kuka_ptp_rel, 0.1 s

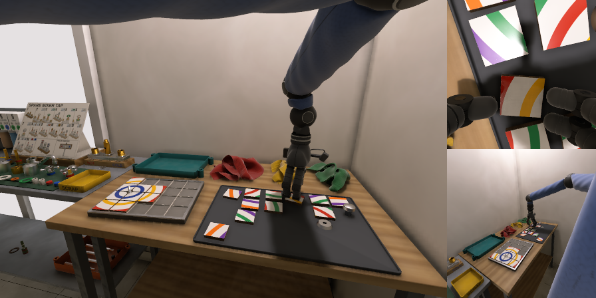R joints 104 41 -121 78 -70 14 -56, 891 -411 34, 0 0 -100, -100 -6 0, 51, tips 0 -38 161, 15 36 162, -15 36 162. Torso joints 633. Base. Camera 225 -571 390, 79 54 -29, 56 -83 -1

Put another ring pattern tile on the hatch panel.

PTP_REL {A1 -0.21, A2 -0.01, A3 0.01, A4 -0.01, A5 0.15, A6 -0.12, A7 0.04}
GRIP(51.5)
